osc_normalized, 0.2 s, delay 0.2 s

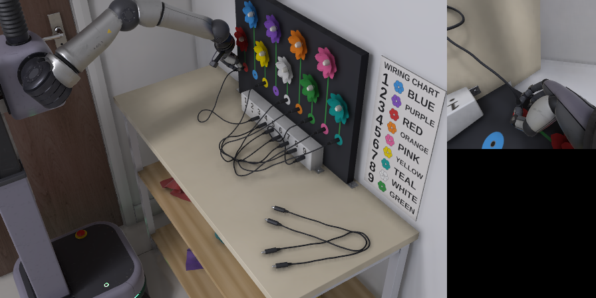R 680 -122 121, 56 -31 -77, 0 93 -38, 2, tips 14 27 90, 16 47 92, 6 38 53, -9 36 48. Base. Camera -101 -1474 1013, 36 70 -62, 87 -50 -6

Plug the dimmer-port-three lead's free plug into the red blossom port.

[0.016, -0.009, -0.003, 0.000, 0.000, 0.000, 0.99, 0.007, 0.019, -0.007, 0.007, -0.012, -0.013, 0.000, 0.000, 0.000, 0.000, 0.000, 0.000, 0.000, 0.000, 0.000]
